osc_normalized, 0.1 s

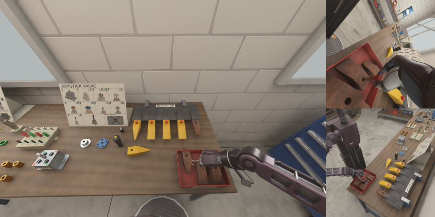R 354 -126 103, 33 9 -94, -26 97 0, 5, tips 13 26 104, 13 52 105, 5 37 56, -9 35 50, -19 34 45. Base. Camera 129 17 650, 68 17 -71, 25 -97 0

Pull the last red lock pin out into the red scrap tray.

[0.000, 0.000, -0.014, 0.000, 0.000, 0.000, 1.00, 0.000, 0.000, 0.000, 0.000, 0.000, 0.000, 0.000, 0.000, 0.000, 0.000, 0.000, 0.000, 0.000, 0.000, 0.000, 0.000, 0.000, 0.000]
